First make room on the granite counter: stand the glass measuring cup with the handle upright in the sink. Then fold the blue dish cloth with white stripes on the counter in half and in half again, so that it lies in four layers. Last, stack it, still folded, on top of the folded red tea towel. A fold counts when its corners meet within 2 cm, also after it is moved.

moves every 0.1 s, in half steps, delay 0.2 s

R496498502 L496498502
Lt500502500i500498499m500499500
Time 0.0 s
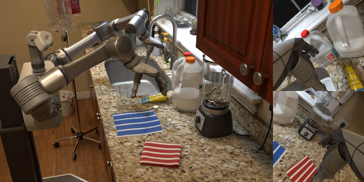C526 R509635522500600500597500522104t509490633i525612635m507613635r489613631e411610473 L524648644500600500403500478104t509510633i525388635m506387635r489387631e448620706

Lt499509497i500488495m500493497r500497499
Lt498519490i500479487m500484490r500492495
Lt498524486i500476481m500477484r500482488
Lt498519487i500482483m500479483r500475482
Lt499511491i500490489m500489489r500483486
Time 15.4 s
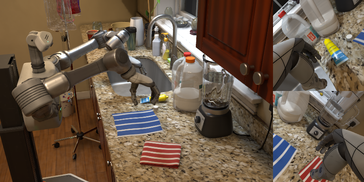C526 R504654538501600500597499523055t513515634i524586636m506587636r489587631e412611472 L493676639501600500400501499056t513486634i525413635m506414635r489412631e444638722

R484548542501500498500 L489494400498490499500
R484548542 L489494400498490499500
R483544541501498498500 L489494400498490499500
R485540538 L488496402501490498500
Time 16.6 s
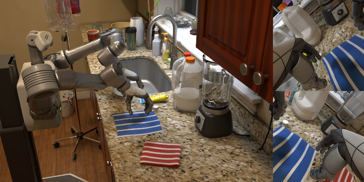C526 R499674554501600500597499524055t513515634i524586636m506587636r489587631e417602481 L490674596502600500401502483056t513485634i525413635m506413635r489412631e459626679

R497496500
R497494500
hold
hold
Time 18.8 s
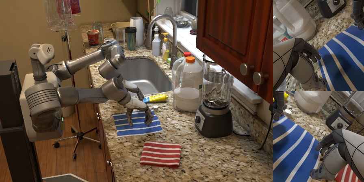C526 R498691554501600500597499524055t513515634i524586636m506587636r489587631e417619480 L490691596502600500401502483056t513485634i525413635m506413635r489412631e459642679

R498528499 L500528500
R498528499 L497528500
R498526499 L497526500
R499516502 L499516502
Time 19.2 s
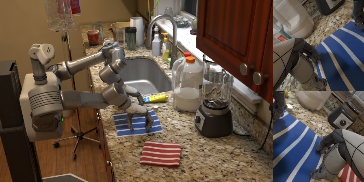C526 R499698553501600500597499524055t513515634i524586636m506587636r489587631e419621480 L490698596502600500401502483056t513485634i525413635m506413635r489412631e460646678

hold
L499504502
Ri501500499
Rt500502500i501498499m500498500r500498500 Lt500498500i500502500m500502500r500502500
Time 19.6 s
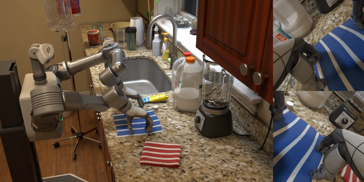C526 R499699553501600500597499524055t513515634i525586636m506586635r489587631e420621480 L490699596501600500401501483056t513485634i525413635m506413635r489412631e461647678

Rt501505500i500495500m500495500r500495500 Lt501495500i500505500m500505500r500505500
Rr500495500
Ri500496500m500495500r500495500 Li500505500m500505500r500505500
Rt501505500i500495500m500495500r500495500 Lt501496500i500505500m500505500r500505500
Ri500495500m500495500r500495500 Lt501496500i500505500m500505500r500505500
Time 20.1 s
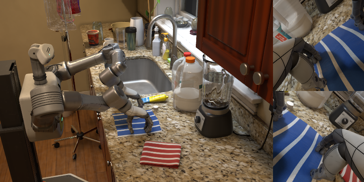C526 R499699553501600500597499524048t513517634i525581635m506581635r489582631e420621480 L490699596501600500401501483049t513483634i525418635m506418635r489417631e461647678

Ri500495500m500495500r500495500 Lt501495500i500505500m500505500r500505500
Rt501504500i500495500m500495500r500495500 Li500505500m500504500r500505500
Rt501505500i500495500m500495500r500495500 Lt501495500i500505500m500504500r500505500
Ri500495500m500495500r500495500 Lt501495500i500505500m500504500r500505500
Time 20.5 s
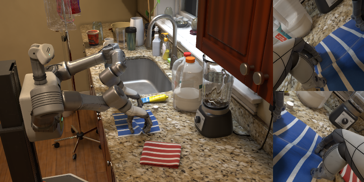C526 R499699553501600500597499524040t513519634i525575635m506575635r489575631e420621480 L490699596501600500401501483041t513482634i525425635m506424635r489424631e461647678

Rt501505500i500495500m500495500r500495500 Lt501495500i500505500m500504500r500505500
Rt501505500i500495500m500495500r500495500 Lt501495500i500505500m500504500r500505500
Rt501505500i500495500m500495500r500495500 Lt501494500i500505500m500504500r500505500
Rt501505500i500495500m500495500r500495500 Lt501494500i500505500m500504500r500505500
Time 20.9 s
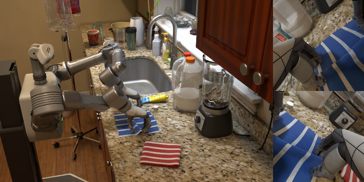C526 R499699553501600500597499524030t514522634i525569635m506569635r489569631e420621480 L490699596501600500401501483033t514479634i525431635m506430635r489431631e461647678

Rt501505500i500495500m500495500r500495500 Lt501494500i500505500m500504500r500505500
Rt501505500i500495500m500495500r500495500 Lt501494500i500505500m500504500r500505500
Rt501505500i500495500m500495500r500495500 Lt501493500i500505500m500504500r500505500
Rt501505500i500495500m500495500r500495500 Lt501493500i500506500m500504500r500505500
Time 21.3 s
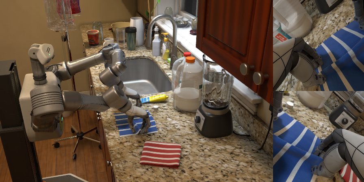C526 R499699553501600500597499524019t515526634i525562635m506562635r489562632e420621480 L490699595501600500401501483023t514475634i525437636m506435635r489437631e461647678

Rt501506500i500495500m500495500r500494500 Lt501493500i500506500m500504500r500505500
Rt501506500i500495500m500495500r500494500 Lt501493500i500506500m500504501r500505500
Rt501506500i500495499m500495500r500494500 Lt501492500i500506499m500504500r500505500
Rt501505500i500495499m500495500 Lt501492500i500506499m500505500r500505500
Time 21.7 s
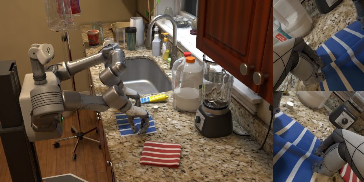C526 R499699553501600500597499524007t516532634i525555636m506556635r489555632e420621480 L490699595501600500401501483012t515470635i525444636m506440635r489444632e461647678

Rt501505500 Lt501491500m500505500
Rt501505500 Lt502491499m500505500
Rt501505500 Lt502490499m500505500
Rt501508498i499496498m500498499 Lt501494499m500501500
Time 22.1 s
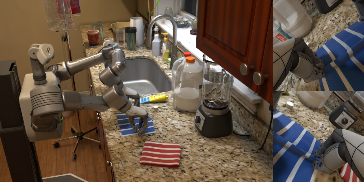C526 R499699553501600500597499524000t516536634i525552635m506551636r489551632e420621480 L490699595501600500401501484000t516464636i525450634m506446636r489448632e461647678

Rt502523492i496488495m499493497 Lt502480493i498507497m500504497
Rt504535484i494481491m499489494 Lt504465486i495515493m499509495
Rt505539481i493479489m499488493 Lt506456478i493520489m499512493
Rt505539480 Lt506457478
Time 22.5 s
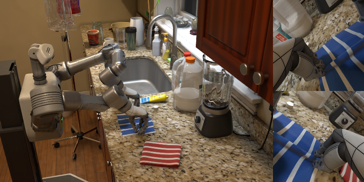C526 R499699553501600500597499524000t516538634i524550634m506550635r489551632e420621480 L490699595501600500401501483000t516462635i525450634m507448635r489448632e461647678

Rt505539480 Lt506458478
Rt505538480 Lt506459479m502509495
Rt505538480 Lt505459479
Rt505538481 Lt505459479
Rt505538481 Lt505459479
Rt505539481 Lt505460479
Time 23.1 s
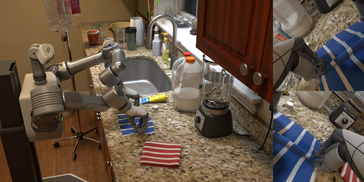C526 R499699553502600500597498524000t517539634i525550634m507550635r489551632e420621480 L490699595502600500401502483000t517459635i526448635m503450634r489450631e461647678

Rt505539481 Lt505460479
Rt505539480 Lt505460479
R498500499t505539480 L500502503t505460479
R498476499t505539480 L500478503t505460479
R497446500t505539480 L499448502t505460479
R492426501t505538480 L492426501t505460479
R486420501t505538480 L484420500t505460479
R474422496t505539480 L473424497t505460479e477442493
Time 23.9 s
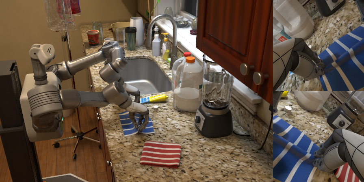C526 R499690553501600501597499524000t517539634i525550634m507550635r489551632e416619480 L490690595502600500401502483000t517459635i526448635m503450634r489450631e459641678

R461426493t505538480 L461428495t505460479e473436492
R453436490t505538480 L454436492t505460479e472442489
R451446492t505538480 L451448492t505460479e470440489
R467468495t505538480 L469468496t505460479e477458493
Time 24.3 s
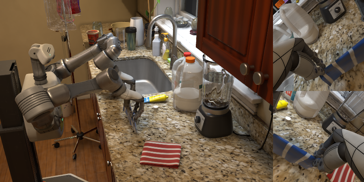C526 R491674551502600501597498524000t517539634i525550634m507550635r489551632e409622475 L483675594502600500401502483000t517459635i526448635m503450634r489450631e453628677

Rt505538480 L489488501t505460479
Rt505538480 Lt505460479
Rt505538480 Lt505460479
Rt505538480 L496498502t505460479
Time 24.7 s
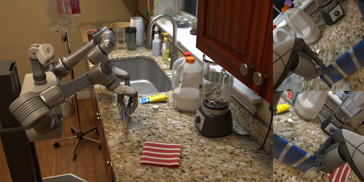C526 R488671551501600501597498524000t517539634i525550634m507550635r489551632e407624473 L479671593502600500401502483000t517459635i526448635m503450634r489450631e450623676

Rt505538480 Lt505460479
Rt505538480 Lt505460479
R496498502t505538481 L495498503t505460479
Rt505538481 Lt505460479
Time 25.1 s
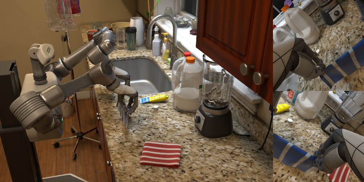C526 R488671551501600500597499524000t517539634i525550634m507550635r489551632e407624473 L479671593502600500401502483000t517459635i526448635m503450634r489450631e450623676

Rt505538480i493480489 Lt505460479
Rt505538480 Lt505460479
Rt505538481 Lt505460479
Rt505538481 Lt505460479
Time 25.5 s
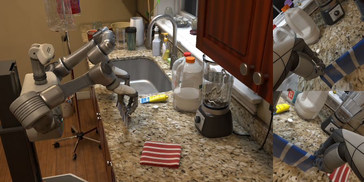C526 R487671551501600500597499524000t517539634i525551635m507551635r489551632e407624473 L478671593502600500401502483000t517459635i526447635m503450634r489450631e450622676

Rt505538481 Lt505460479
Rt505538481 Lt505460479
Rt505538481 Lt505460479
R499506502t505538481 L499506502t505460479
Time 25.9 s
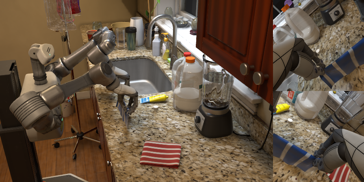C526 R487671551501600500597499524000t517540634i525551635m507551635r489551632e407624473 L478671593502600500401502483000t517459635i526448635m503450634r489450631e450622676

R506526502t505538481 L506526502t505460479
R517542505t505538481 L516544506t505460479
R535542509t505538481 L536542510t505460479
R548534513t505538481 L549534514t505460479
